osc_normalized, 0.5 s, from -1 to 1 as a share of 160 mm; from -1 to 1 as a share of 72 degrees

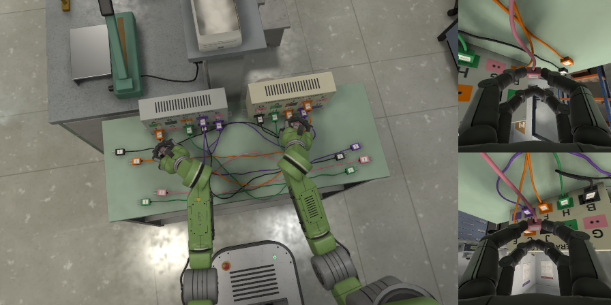R 600 -195 986, 66 -32 -68, 43 90 -1, 18, tips 18 -16 146, 18 18 146, -18 7 146, -18 -4 146. L 604 265 934, 57 46 -68, -62 78 1, 18, tips 18 15 146, 18 -19 146, -18 -5 145, -18 5 146. Base. Camera 280 91 2014, 25 -4 -97, -17 -99 0

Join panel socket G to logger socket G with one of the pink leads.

[0.127, 0.475, 0.003, -0.001, -0.003, 0.216, 0.95, 0.000, 0.024, -0.010, 0.000, -0.031, -0.012, 0.000, -0.029, -0.015, 0.000, 0.026, -0.014, 0.119, -0.189, -0.013, 0.000, -0.002, -0.283, 0.95, 0.000, 0.000, 0.000, 0.000, 0.000, 0.000, 0.000, 0.000, 0.000, 0.000, 0.000, 0.000, 0.000, 0.000, 0.000]
